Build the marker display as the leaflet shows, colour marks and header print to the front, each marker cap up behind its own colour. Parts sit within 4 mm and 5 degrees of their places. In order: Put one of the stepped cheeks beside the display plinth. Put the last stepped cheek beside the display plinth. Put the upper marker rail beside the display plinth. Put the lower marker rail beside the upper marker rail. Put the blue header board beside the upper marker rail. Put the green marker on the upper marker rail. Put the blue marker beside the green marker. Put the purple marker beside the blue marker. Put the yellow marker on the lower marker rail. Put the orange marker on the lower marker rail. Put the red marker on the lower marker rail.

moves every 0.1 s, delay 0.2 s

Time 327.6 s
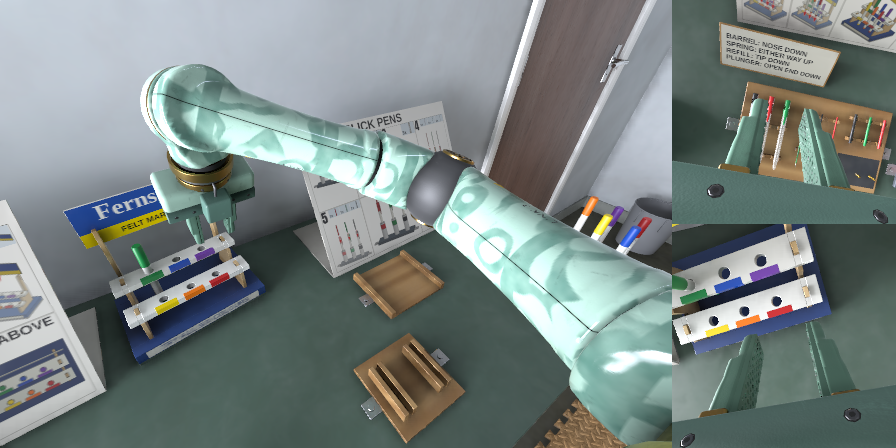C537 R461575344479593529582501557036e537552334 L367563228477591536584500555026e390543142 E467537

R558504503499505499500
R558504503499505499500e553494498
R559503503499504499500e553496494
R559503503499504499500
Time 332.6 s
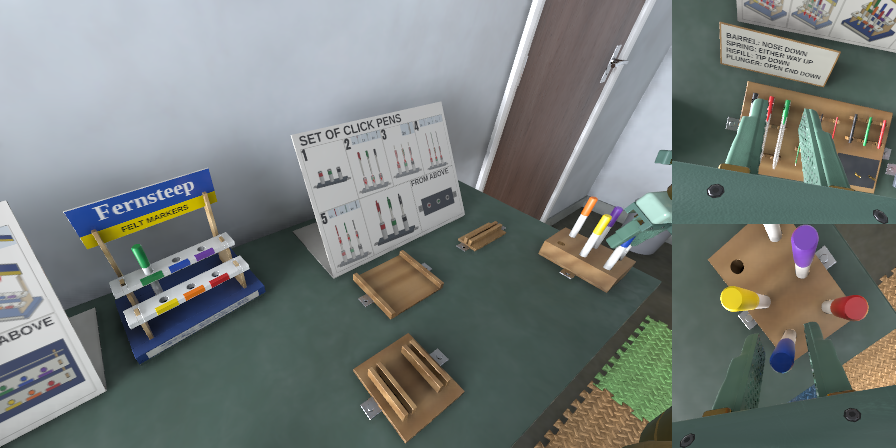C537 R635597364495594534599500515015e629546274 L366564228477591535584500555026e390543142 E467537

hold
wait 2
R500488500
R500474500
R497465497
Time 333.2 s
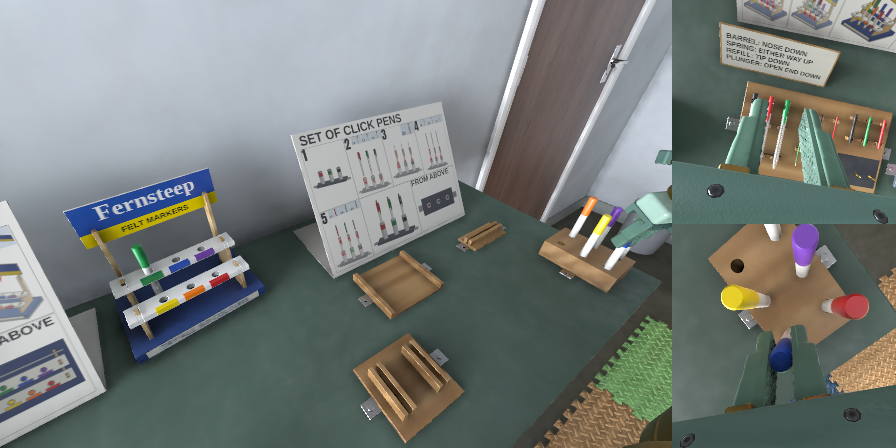C537 R634595364495594534599500515013e629545274 L366564228477591535584500555026e390543142 E467537

R491464495500499500500
R476468488500498500500e501491491
R462475481500497500500e502493484
R453482476500496500500
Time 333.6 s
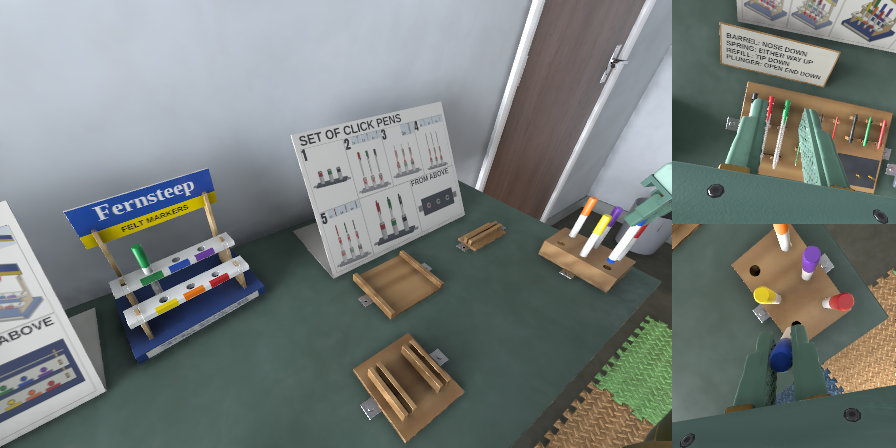C537 R630580362495594534599500516013e629541271 L366564228477591535583500555026e390543142 E467537

R450487475499496501500
R448492476499496501500e500489487
R447496477499495501500e499491492
R446498478499495501500e499491496
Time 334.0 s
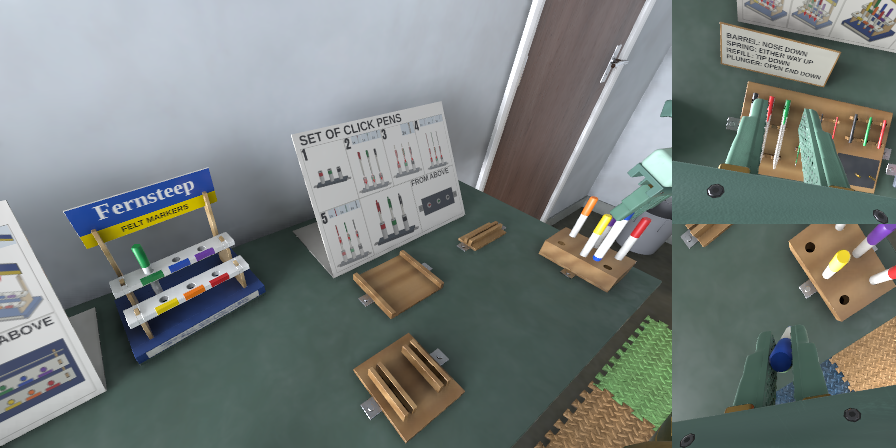C537 R610573352493594534598499521013e630537264 L367563228477591535583500555026e390543142 E467537

R445498479499495501500e499490501
R445498480500495501500e498490507
R444499482500495501500e497490513
R444499483499495501500e496490521
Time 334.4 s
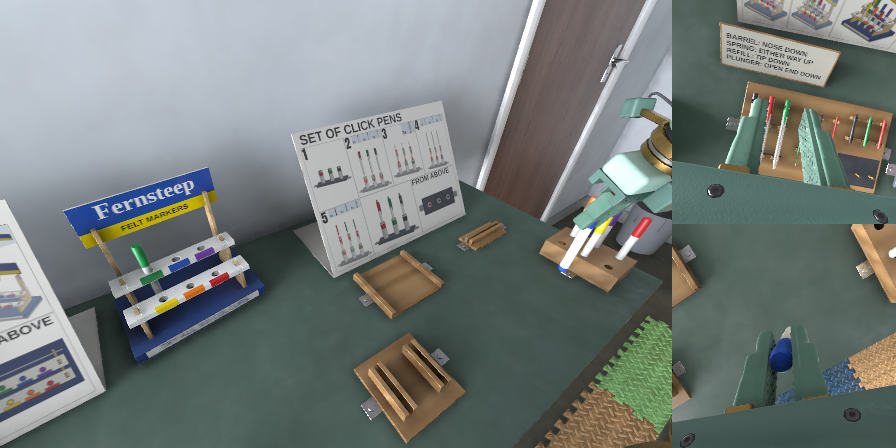C537 R585571342491594533596499528013e629534264 L367563228477591535583500555026e390543142 E467537

R443498485499495501500e494492531
R443498487500495501500e492494538
R442499488500495501500e488497546
R442499489499495501500e482505557
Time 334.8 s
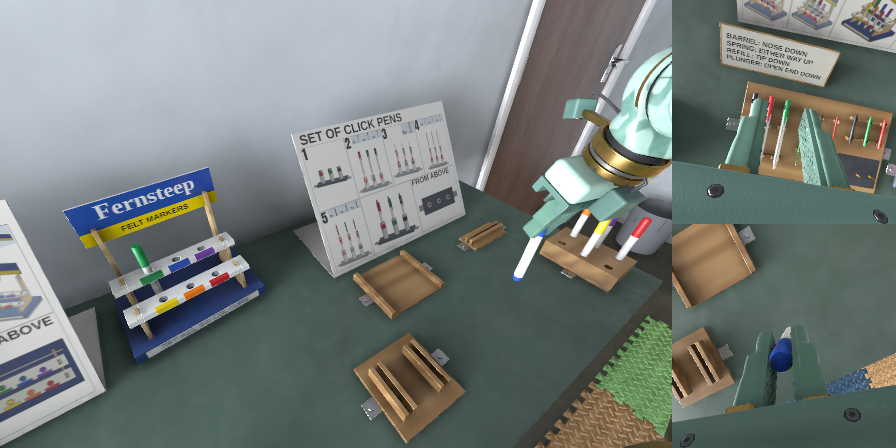C537 R561569336489594532594499535013e627531275 L367563228477591535583500555026e390543142 E467537

R442499491499495501500e473520569
R444500492499496501500
R447500494499496501500e445553580
R447500497500496501500e437540568
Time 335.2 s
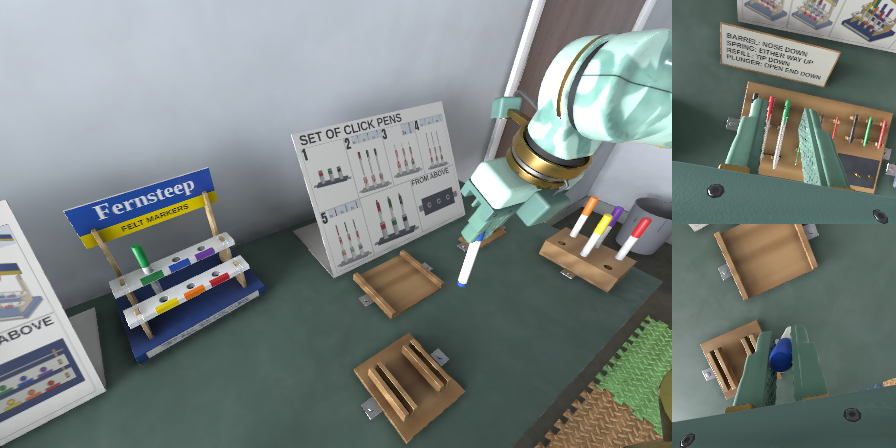C537 R540568332487594531592500540013e616540303 L367563228477591535583500555026e390543142 E467537

R444498499501495500500e434513555
R442498499501495500500e439491541
R442497500501495500500e445479531
R443497502500496501500e447479524
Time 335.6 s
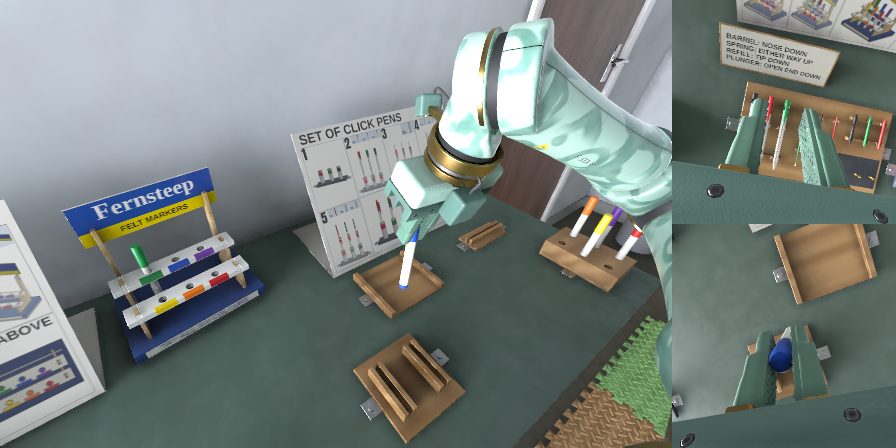C537 R518567331485594530589500546013e590549326 L367563228477591535583500555026e390543142 E467537

R443498504500496501500
R443498505500495501500
R443498506500495501500
R444497508500496501500e448489505
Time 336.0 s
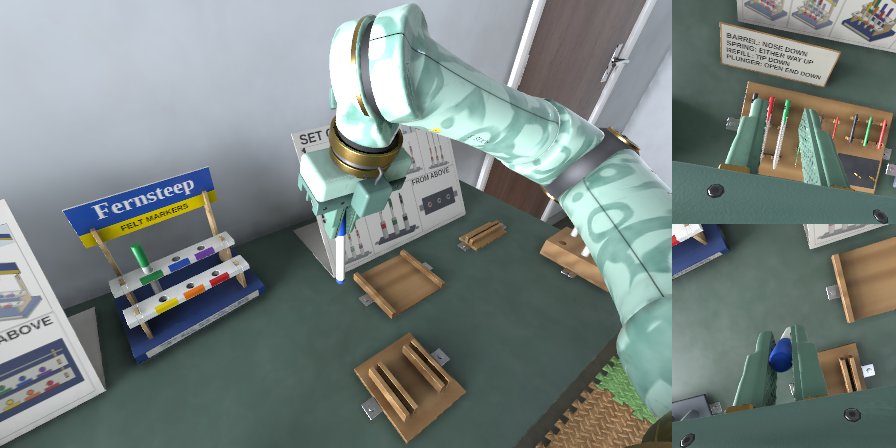C537 R494565332483594529586500552013e567544334 L367563228477591535583500555026e390543142 E467537

R444498511501496501500
R444498512501495501500
R444498513500495501500
R445497515500496501500
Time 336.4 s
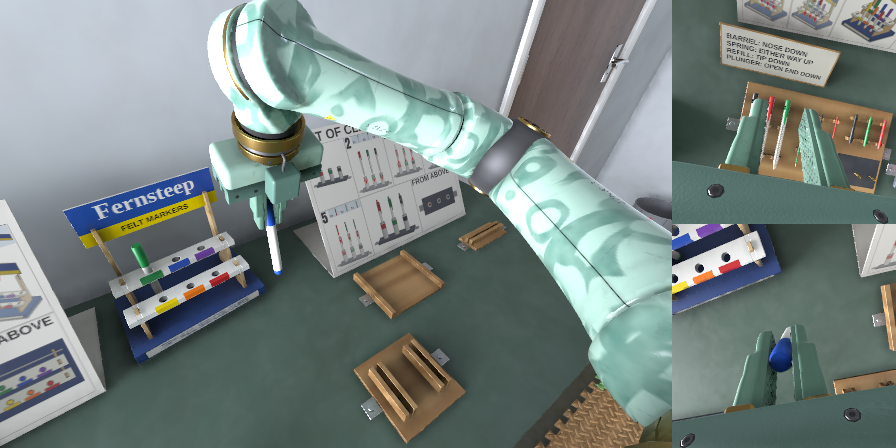C537 R470563336482594527582499557013e544543335 L367563228477591535583500555026e390543142 E467537

R445498517501496502500e447503486
R446498518501496502500e446504481
R446500520501496501500
R449503522501496501500
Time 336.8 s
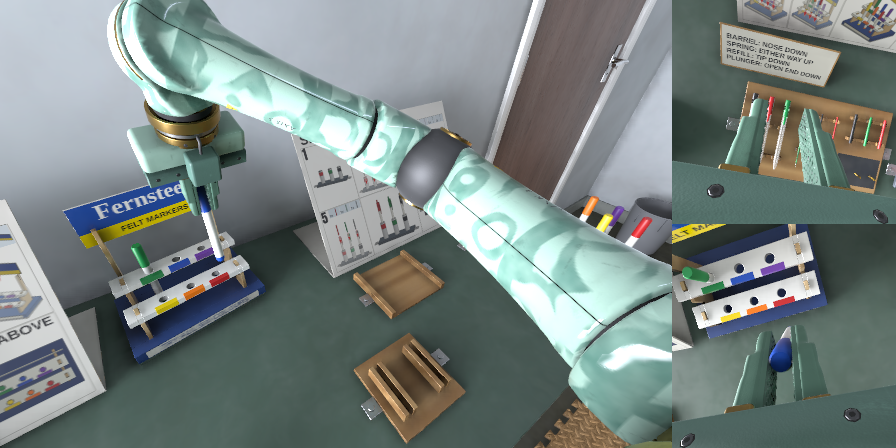C537 R443561343480595525578500562013e522546330 L367563228477591535583500555026e390543142 E467537

R453509523502497501500
R468516518
R485521511
R498517507
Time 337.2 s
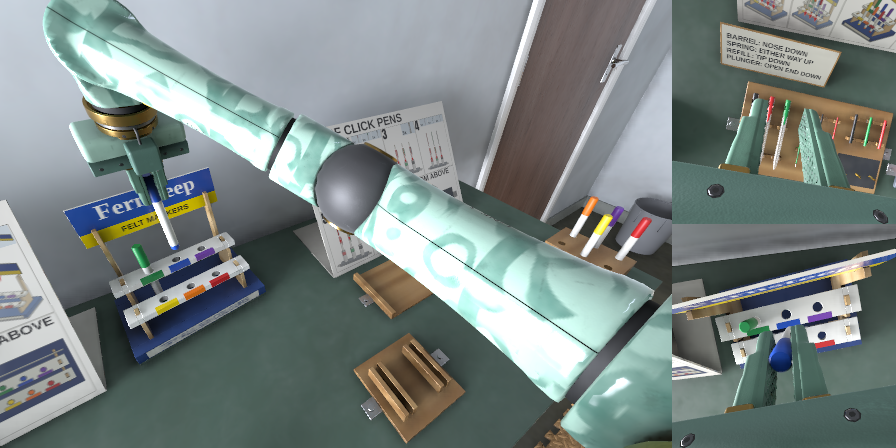C537 R427566350479595525576500565013e503544318 L367564228477591535583500555026e390543142 E467537

R502509504
R501503501500499500500
hold
hold
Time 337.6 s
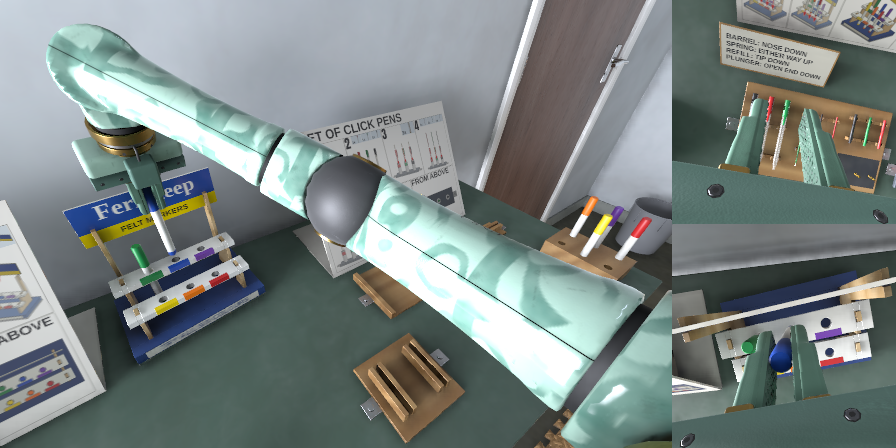C537 R426569351478594525576500565013e503547318 L367563228477591535584500555026e390543142 E467537

hold
hold
R501501500
R502501500
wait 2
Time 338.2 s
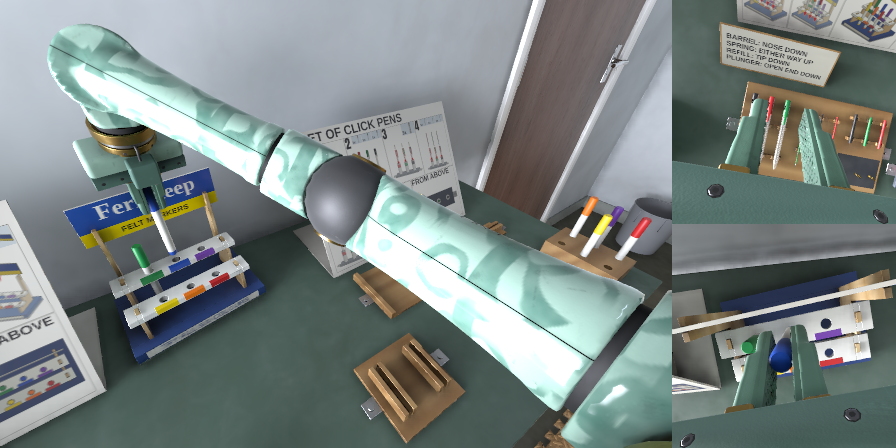C537 R426569351478594525575500566013e503547318 L367563228477591535584500555026e390543142 E467537

hold
R501505499500500501500
R501509498
R501512498
R501512499
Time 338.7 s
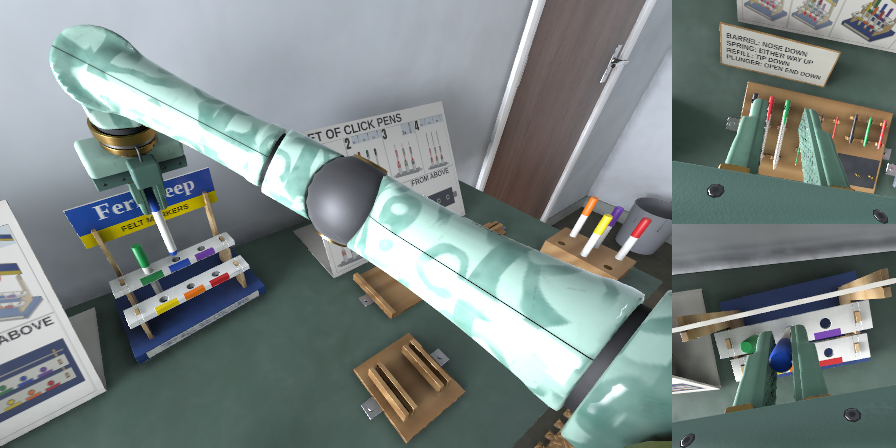C537 R427570351477594525575500566013e504549319 L367563228477591535584500555026e390543142 E467537

R501508499
hold
hold
R500515500
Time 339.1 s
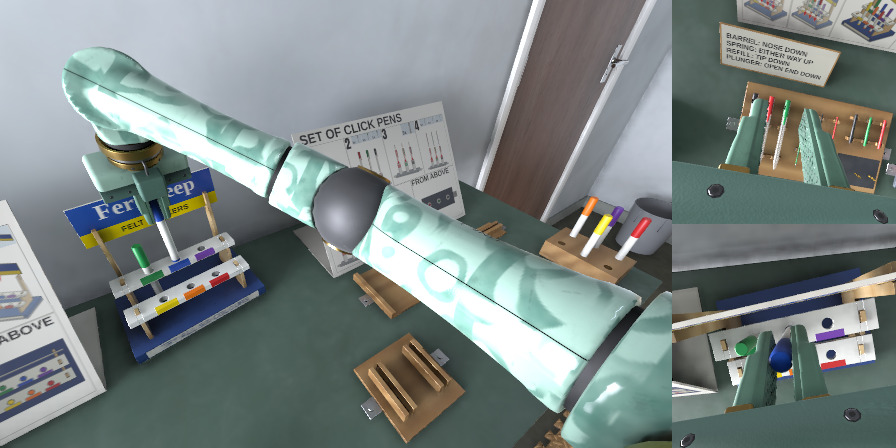C537 R427573351477594525575501566013e505551319 L367563228477591535584500555026e390543142 E467537

R500529501
R500538501
R501536501
R501529500
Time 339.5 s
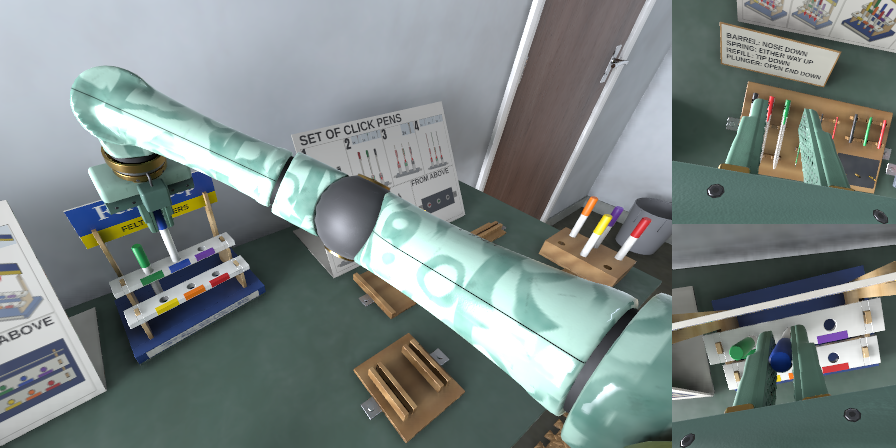C537 R427583351478594525575500566013e506557319 L367564228477591535584500555026e390543142 E467537

R501519500
R500509499
hold
hold
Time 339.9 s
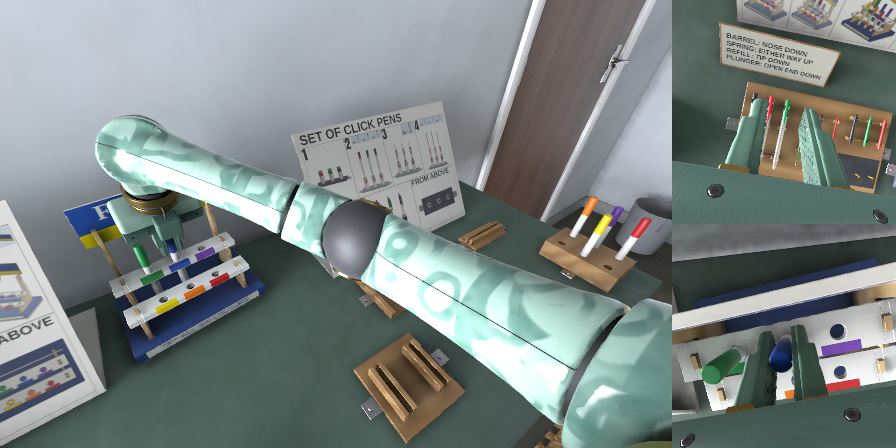C537 R427591351477594525575501566013e507562319 L367563228477591535584500555026e390543142 E467537

hold
hold
R500501500500500500517
hold
hold
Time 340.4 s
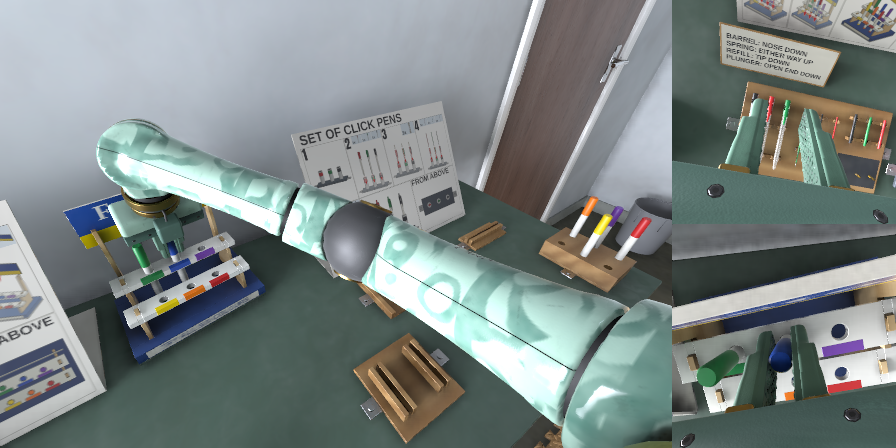C537 R427591351478594525575500566029e507562319 L367563228477591535584500555026e390543142 E467537

hold
hold
hold
hold
R503486497
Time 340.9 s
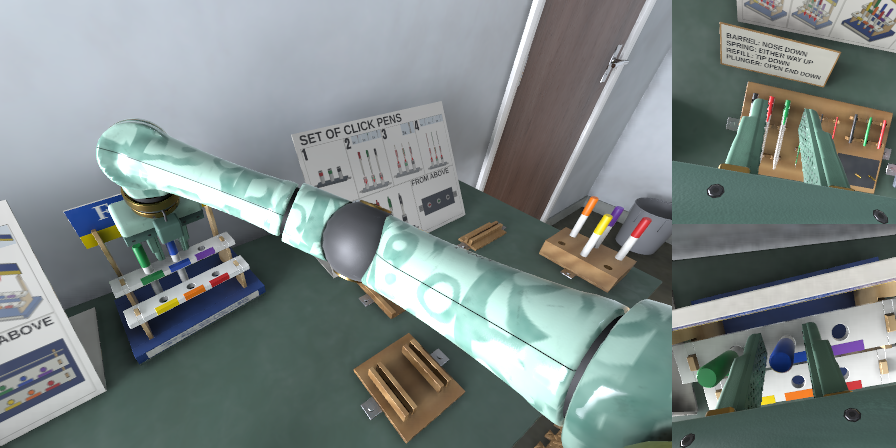C537 R427591351478594525575500566030e507561319 L367563228477591535584500555026e390543142 E467537

R507471494
R515463494500501500500
R524465497500503500506
R539476502500505500500
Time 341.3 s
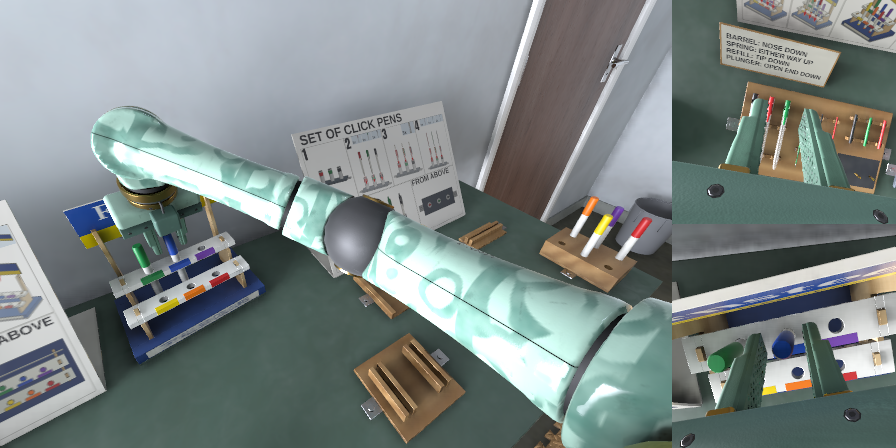C537 R430582349477594526576500565030e509558321 L367564228477591535584500555026e390543142 E467537

R552489505500507500500
R559498507499508499500
R560501507499509499500
R560502507499509499500
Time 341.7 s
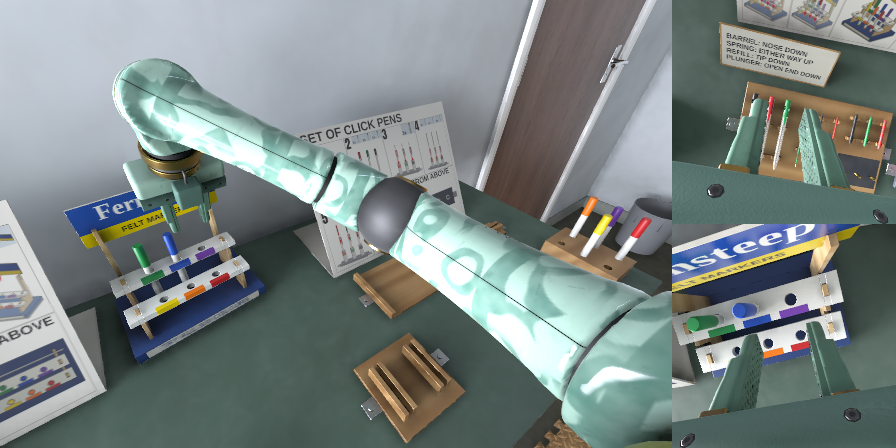C537 R449575351479594528581500558036e525558330 L367563228477591535584500555026e390543142 E467537

R560503506499508499500
R561503506499508499500
R561504507499508499500e554493503
R560504507499509499500e553494499
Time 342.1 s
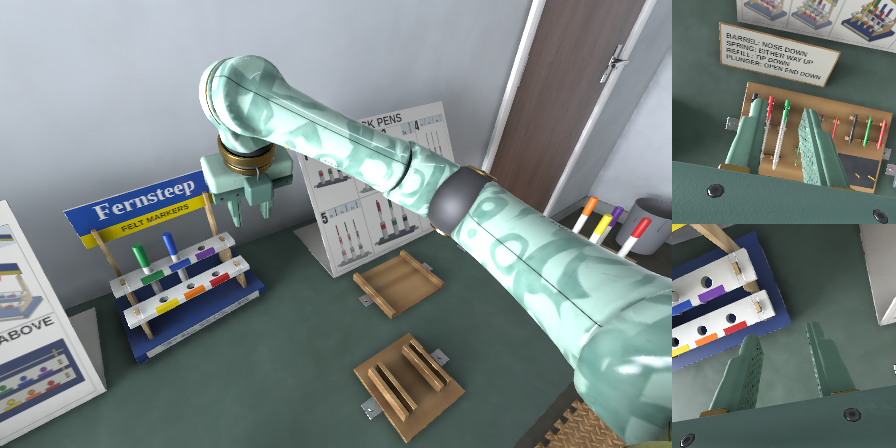C537 R470575353482594530587501550036e549557335 L367563228477591536584500555026e390543142 E467537

R560503506499509499500e552492495
R560503506499509499500e553491491
R560503506499508500500e552491487
R561503507499508500500e552491483
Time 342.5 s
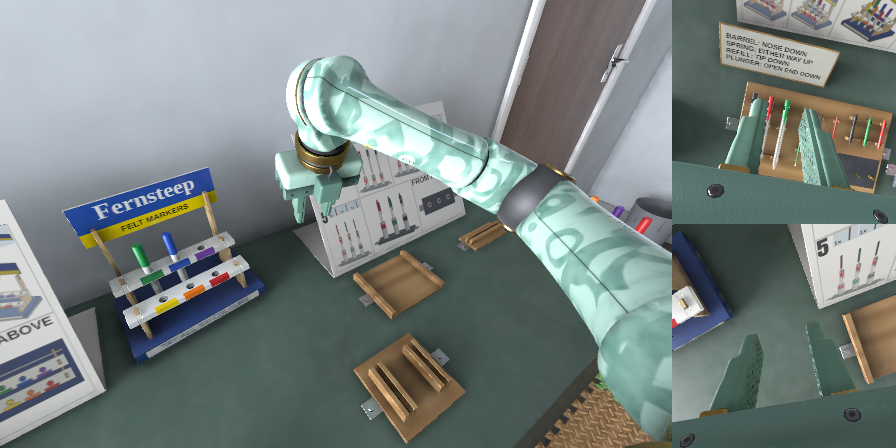C537 R495575356486594532592500539036e571556333 L367563228477591536584500555026e390543142 E467537

R561503507499508499500e551490479
R561503506499509499500e548488476
R561503506500509499500
R560503506500508499500
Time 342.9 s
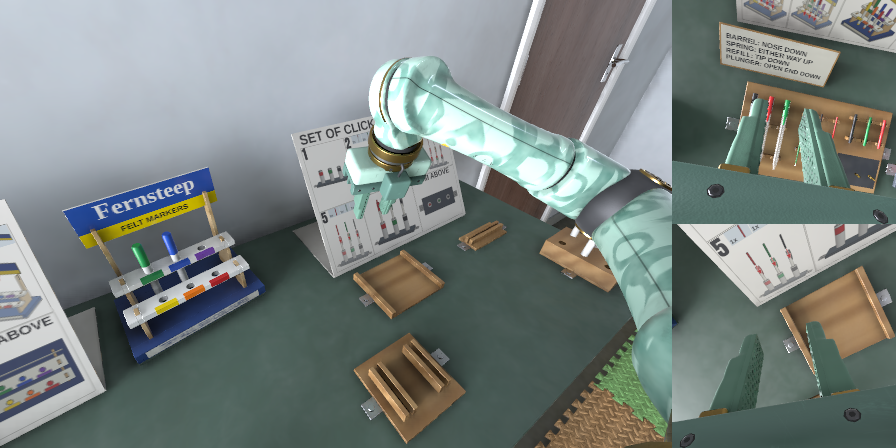C537 R519576359490594533596501528036e593554324 L367563228477591536584500555026e390543142 E467537

R560503506500508500500
R560503506499508500500
R560503506500509500500
R560502506500509500500
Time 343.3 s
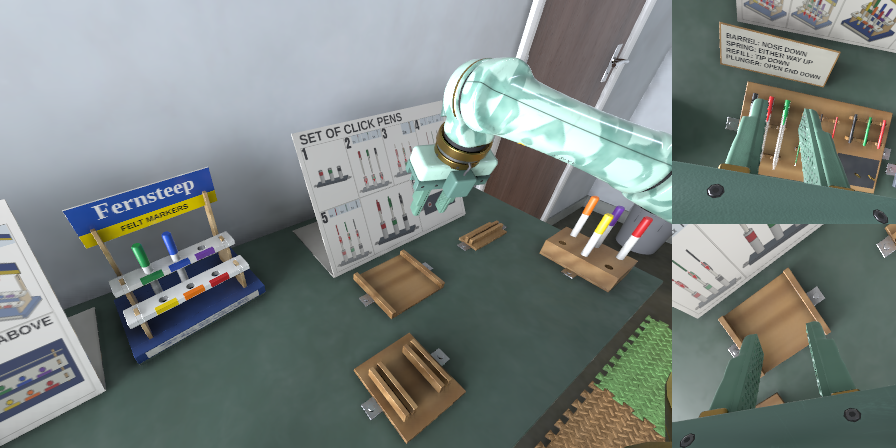C537 R547577362494594534599501515036e611546309 L367563228477591536584500555026e390543142 E467537

R560502505500508499500
R560502506500508499500
R559503506500508500500
R559503505500508500500e510490474
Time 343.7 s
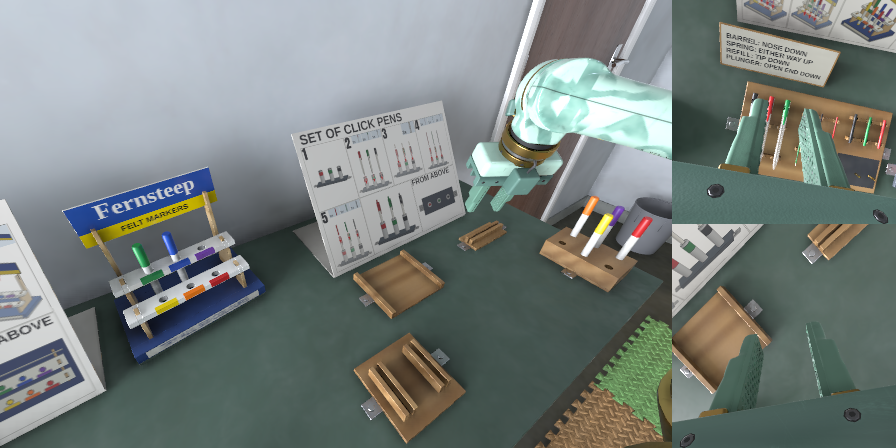C537 R569577364498594534600500505036e621535293 L367563228477591536584500555026e390543142 E467537

R559502505500508500500e508494478
R559502505500508500500e506496482
R559503505500509499500e504497487
R559503505500509499500e503499490
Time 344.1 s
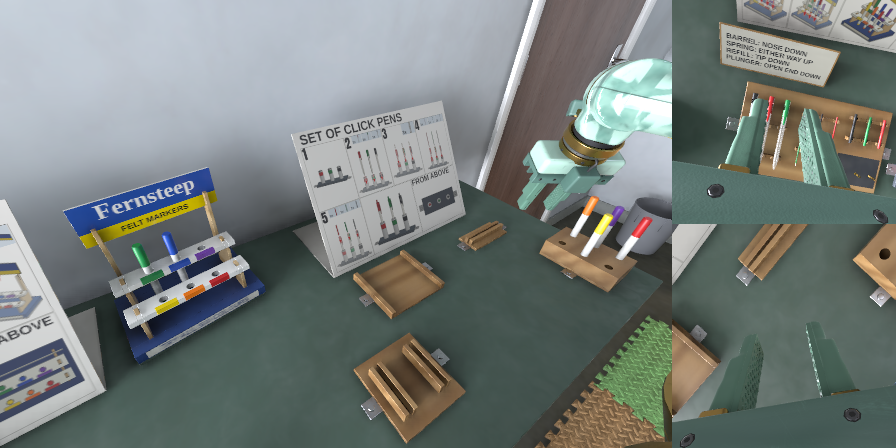C537 R593578367501594534600501493036e625532283 L367563228477591536584500555026e390543142 E467537

R560503505500508499500
R559504506500508500500
R557504506500508500500
R549505504500507499500
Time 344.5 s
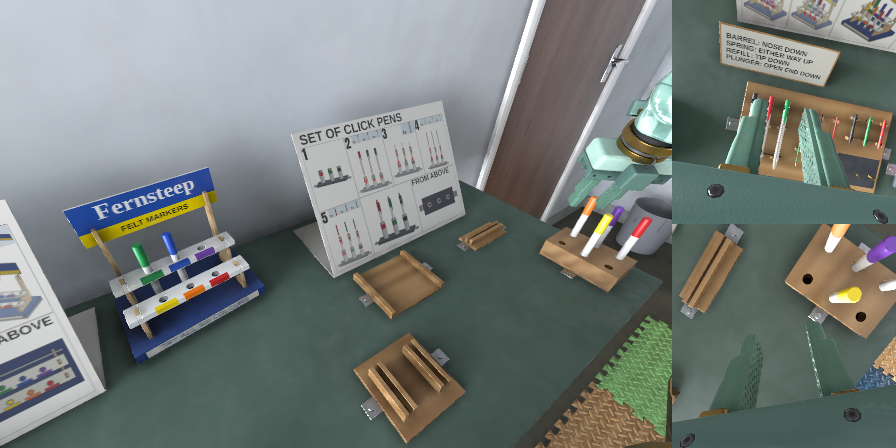C537 R618578370505594533598501481036e626532280 L367563228477591535584500555026e390543142 E467537

R537505503501506499500
R521504502
R507503501500501499500
hold
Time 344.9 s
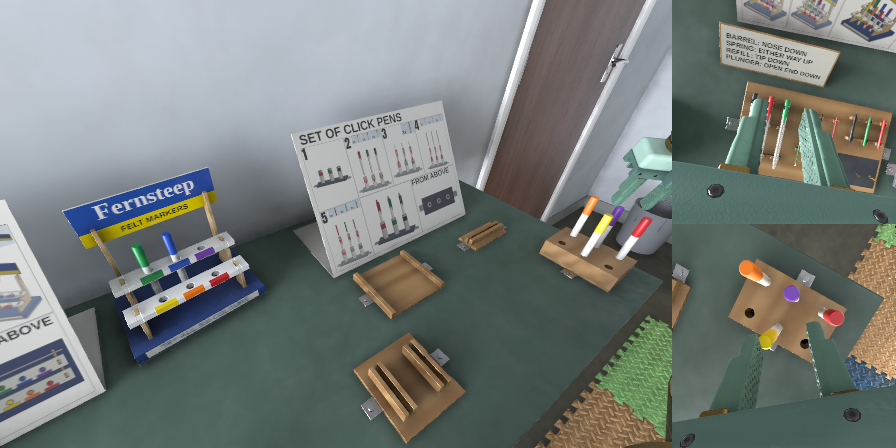C537 R637580372508594533596501472036e625533282 L367563228477591535584500555026e390543142 E467537

R499501500
R500502501500500500497
R502511510
R504521518
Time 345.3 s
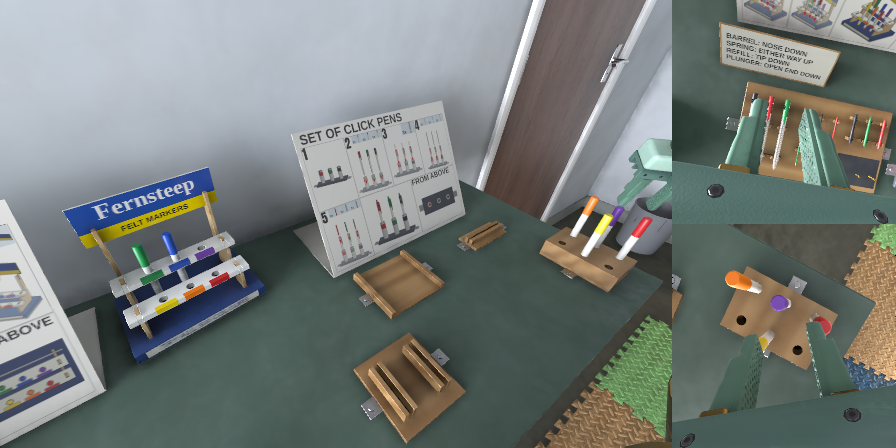C537 R638580372509594532596500472036e625533282 L367563228477591535584500555026e390543142 E467537

R504527519
R504528514501500499500
R503526508
R501522504
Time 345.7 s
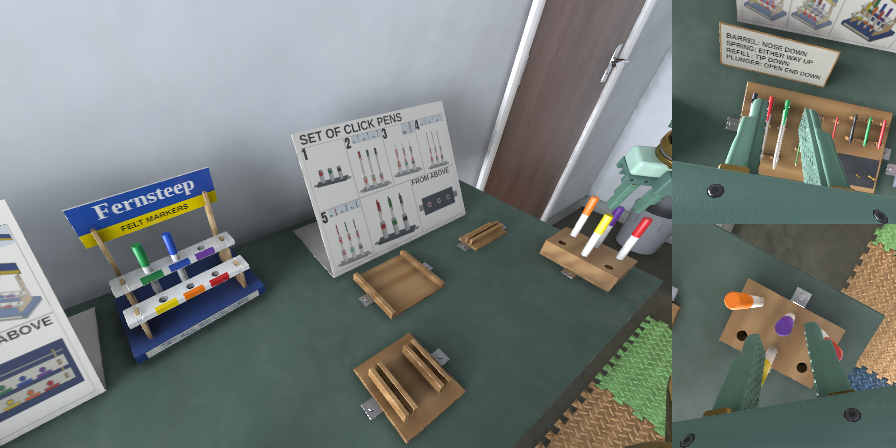C537 R639588378509594532596501472033e623537289 L367563228477591535584500555026e390543141 E467537

R500516501
R500509500
R500504500
hold
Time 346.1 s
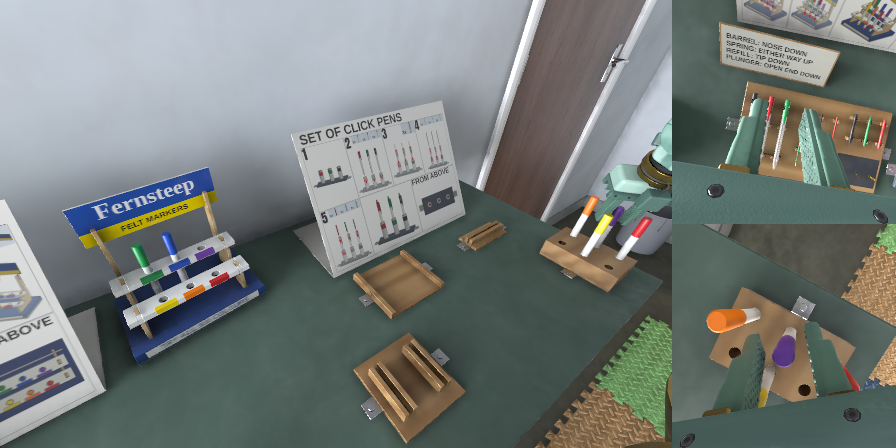C537 R639596380509594533596500472033e622538291 L367563228477591535584500555026e390543142 E467537

hold
R500501499500500500467
hold
hold
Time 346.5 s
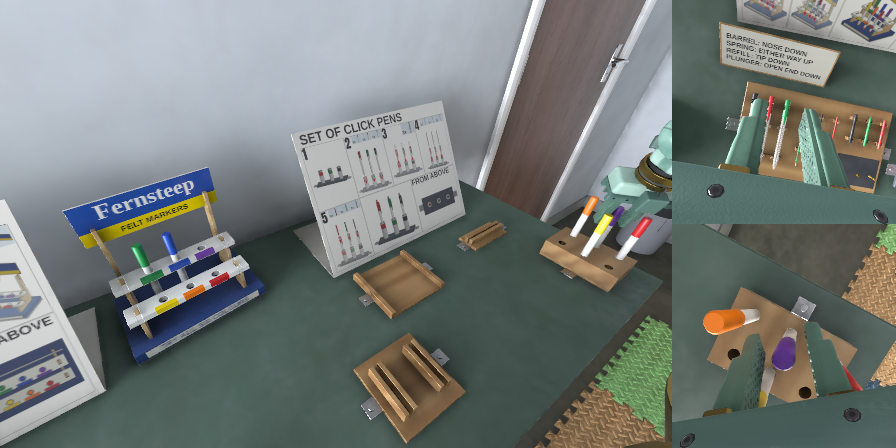C537 R639596380510594533596500472013e622538291 L367563228477591535584500555026e390543142 E467537

R501502500
hold
hold
hold
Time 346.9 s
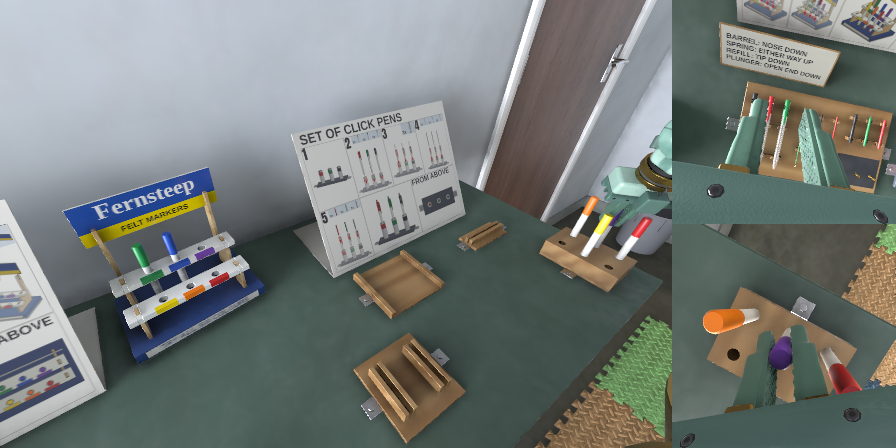C537 R639596380510594533596500472013e622538291 L367563228477591535584500555026e390543142 E467537

hold
hold
R499502500
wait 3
R500489500
R500476500e501500498
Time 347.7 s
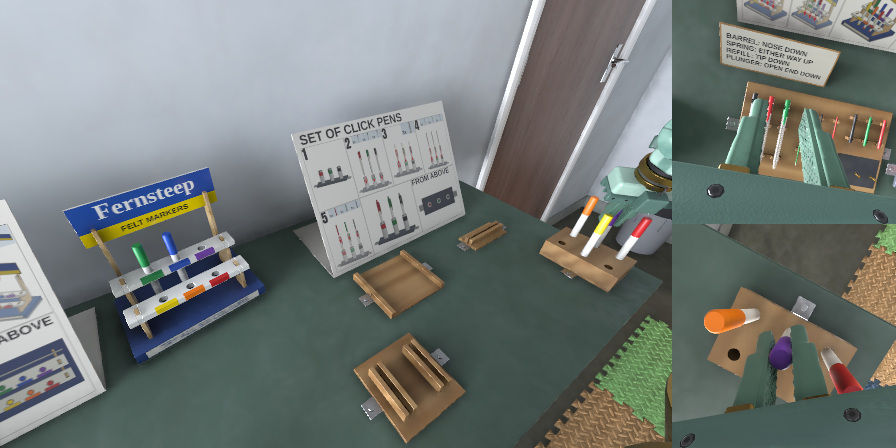C537 R639596380510594533596500472013e622538291 L367563228477591535584500555026e390543142 E467537

R500465499
R500460499
R498454499
R494449499500499500500
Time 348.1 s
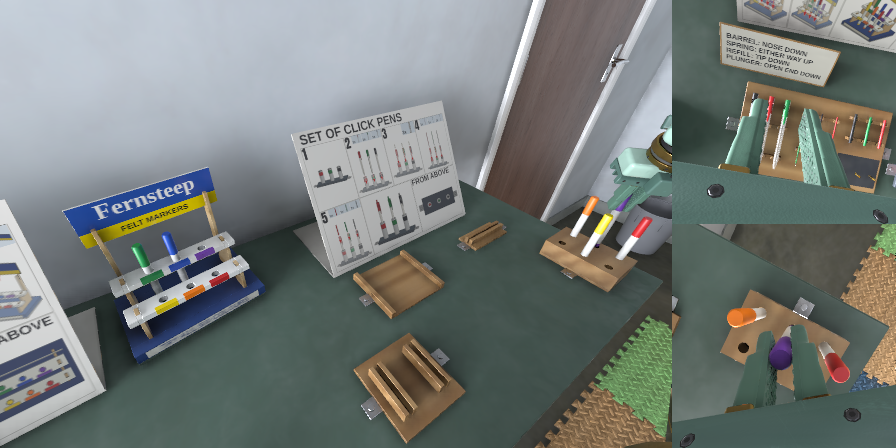C537 R639580380509594533596500472013e623538291 L367563228477591535583500555026e390543142 E467537

R487448497500497500500
R479453494500495500500
R467466490500493500500e499498502
R455480487500492500500e502497496
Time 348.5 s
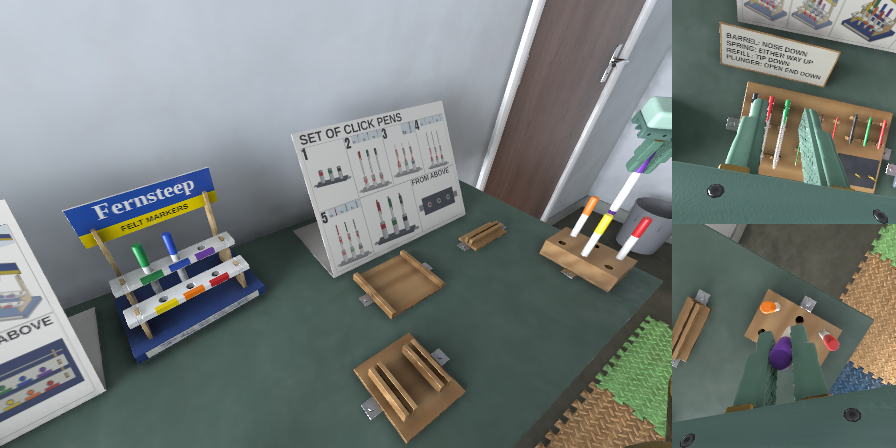C537 R633559379508594534597500477013e621536293 L367563228477591535583500555026e390543142 E467537

R448493485500491500500
R445503484499490501500
R444509485499490501500
R444510486499491501500e500499499
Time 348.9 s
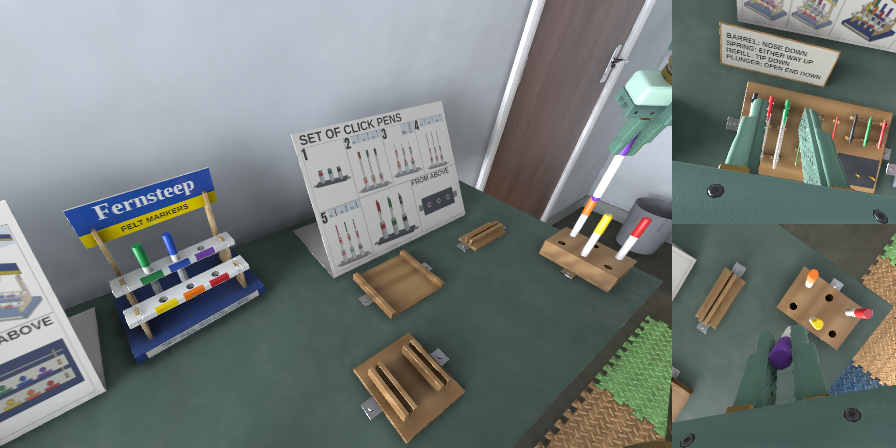C537 R614556373505594535599499488013e623534288 L367563228477591535583500555026e390543142 E467537

R444510486499491501500e498501505
R443509486499491501500e496502510
R443508487499491501500
R443507488499491501500
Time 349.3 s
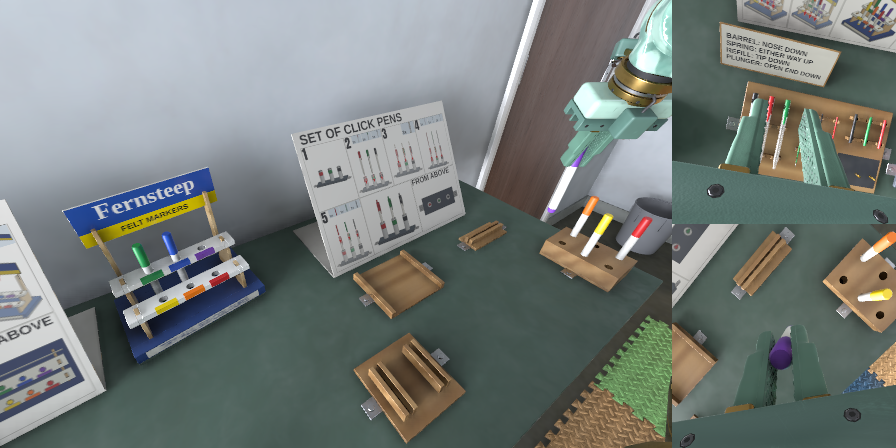C537 R591558368500594534600499501013e623534289 L367563228477591535583500555026e390543142 E467537

R443507488499491501500
R443507489500492501500
R443506490500492501500
R443505490500492501500
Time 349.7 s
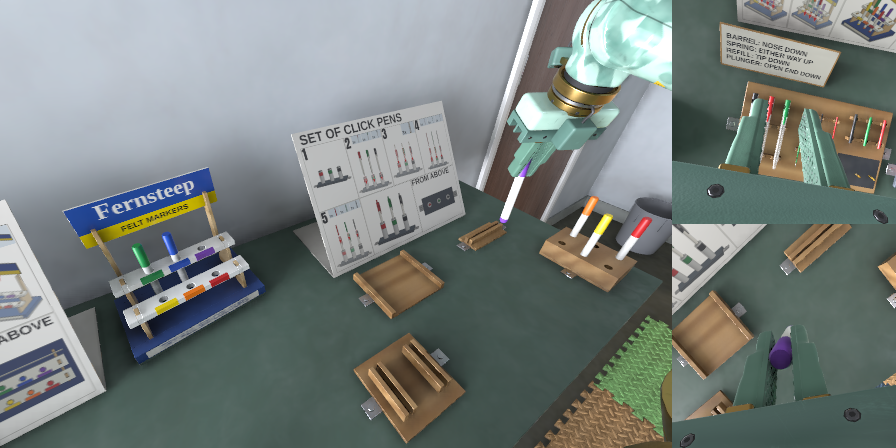C537 R564560363496594534599500514013e619537298 L367563228477591535583500555026e390543142 E467537

R444505491499492501500e462531547
R445505492499492500500e459524543
R444503492500492500500e458507537
R444503492501492500500e462497530
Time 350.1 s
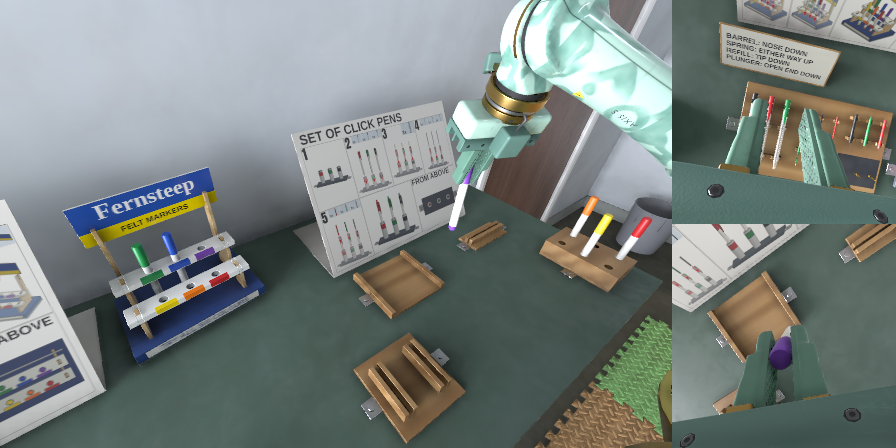C537 R541561359491594532597500525013e605548315 L367563228477591535583500555026e390543142 E467537

R444502493501493500500e461491527
R444503495500493501500e458490525
R444502496499492501500
R444502496500492501500e455489519
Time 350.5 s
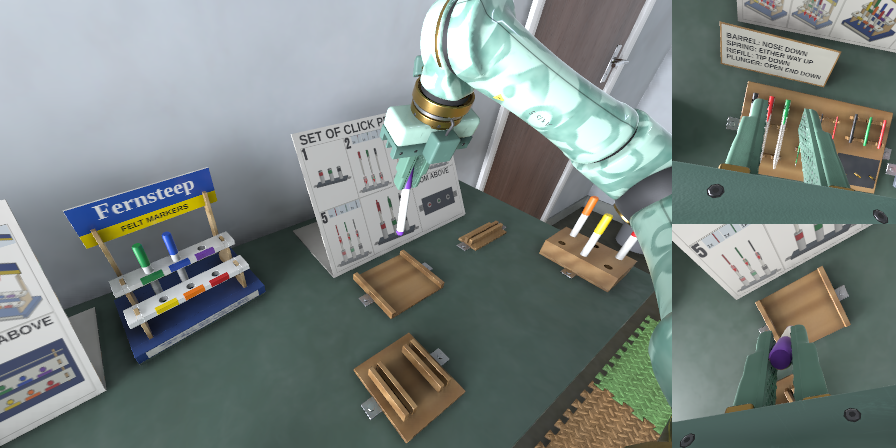C537 R517561356488594531594500535013e588548327 L367563228477591535583500555026e390543142 E467537

R444501496500493501500
R444501497500493501500
R444501498500493501500
R443501499501493501500
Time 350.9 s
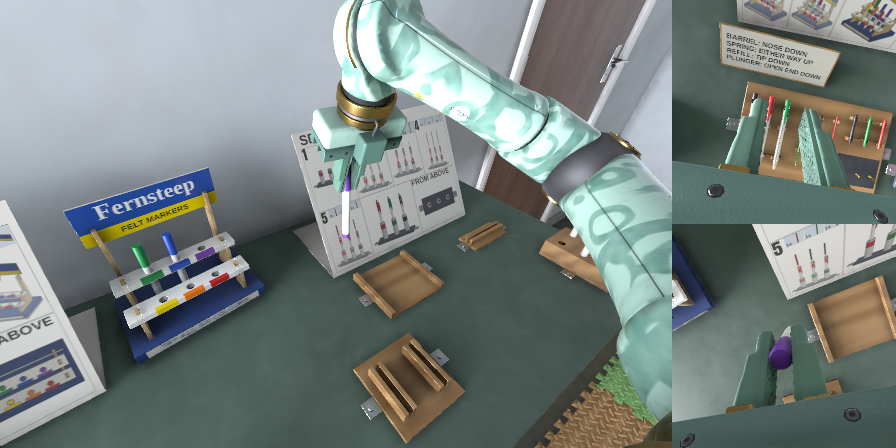C537 R496561355485594530590500544013e568546334 L367563228477591535583500555026e390543142 E467537

R444501500501493500500e445498503
R444501501500492501500e444500499
R443501501500492501500e444500495
R444501502501493501500e443498491
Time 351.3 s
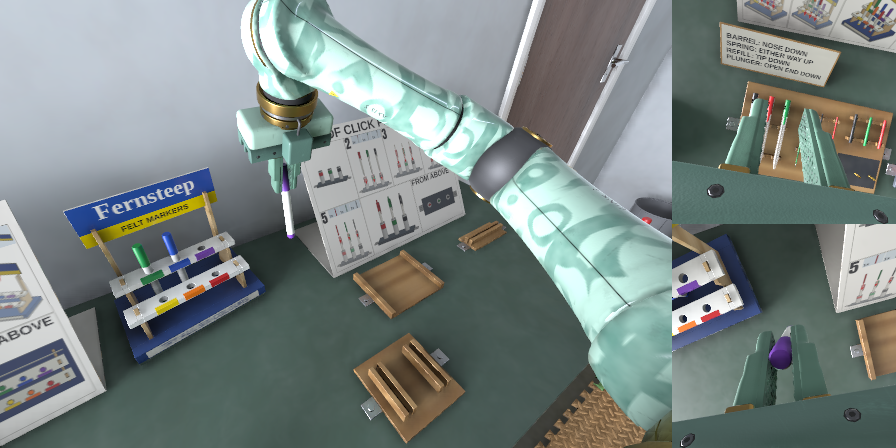C537 R472561354483594528585500553013e546546335 L367563228477591535583500555026e390543142 E467537

R444501503501493501500e443498486
R444502505500493501500
R447507508501494501500
R453512510501495501500
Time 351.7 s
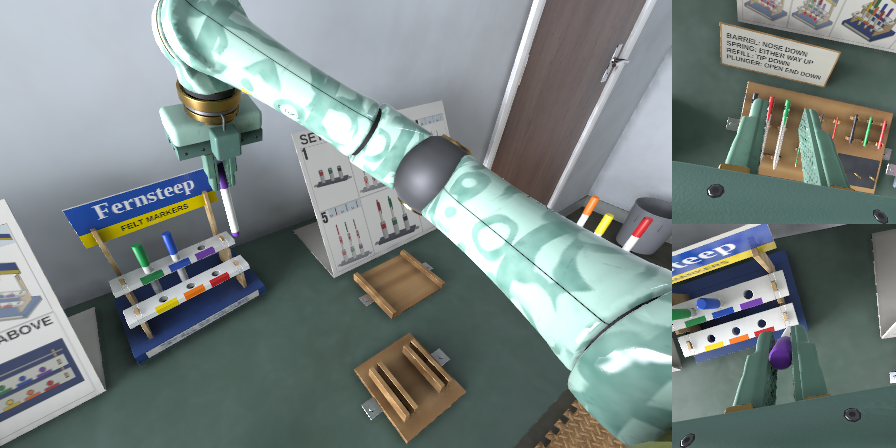C537 R446560355480595525578500563013e522547329 L367563228477591535583500555026e390543142 E467537

R471519509
R488522507
R499517505
hold
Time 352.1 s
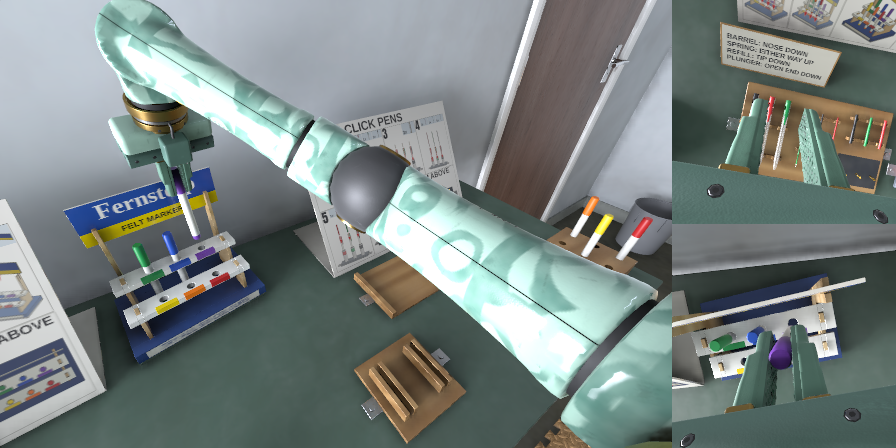C537 R435567358479594525576500565013e509548323 L367563228477591535584500555026e390543142 E467537

hold
hold
hold
hold
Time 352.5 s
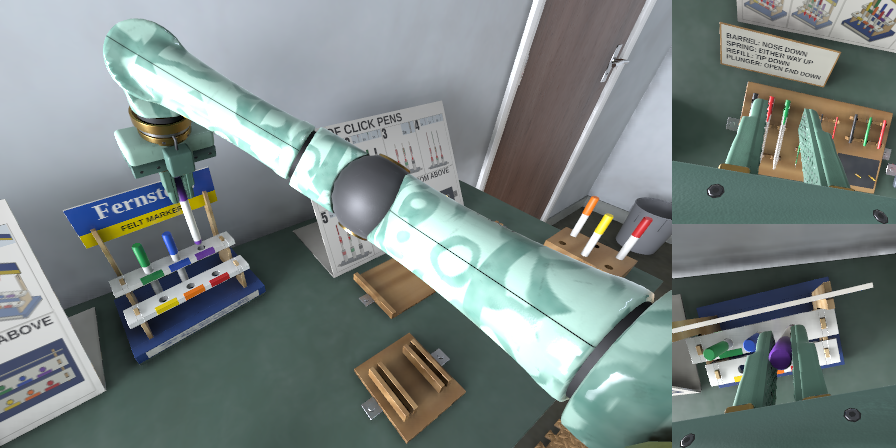C537 R435568358478594525576500565013e510549323 L367563228477591535583500555026e390543142 E467537

R501501500
hold
R501501500
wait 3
R501505500501499500500
R502509499501499501500
R502512499
R501511500
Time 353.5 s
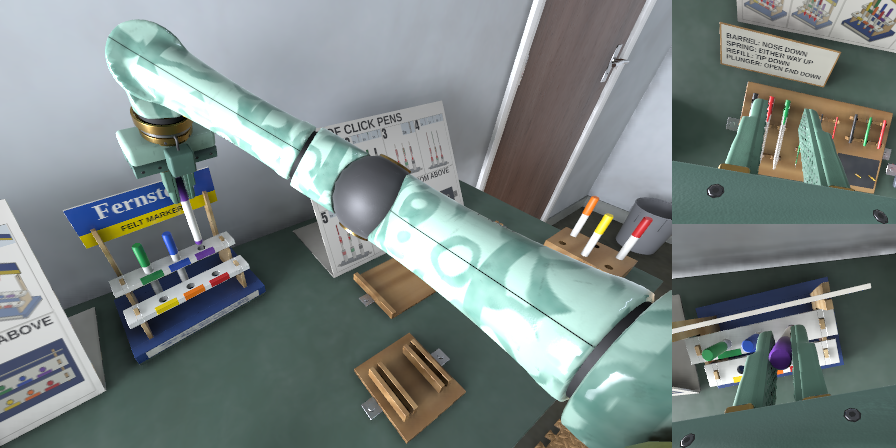C537 R435569359478594526575500566013e511551324 L367563228477591535584500555026e390543142 E467537

R501508500
hold
hold
hold
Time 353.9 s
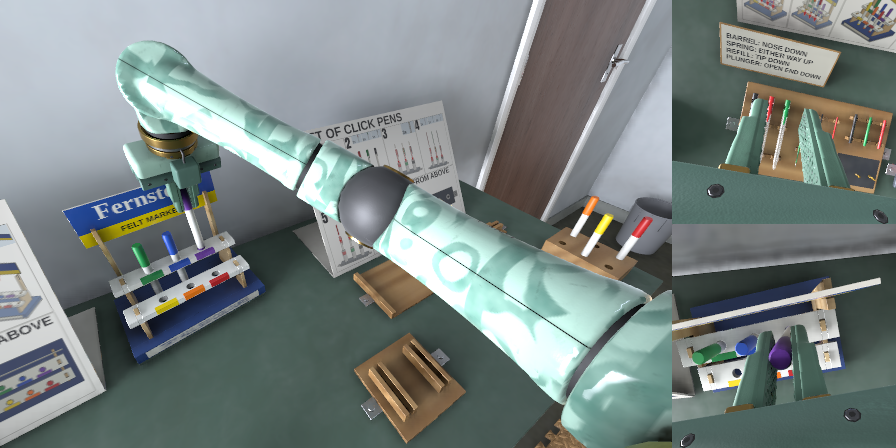C537 R436573358477594526575500566013e512553324 L367563228477591535584500555026e390543142 E467537

R500515500
R500529499
R500537499
R500536500
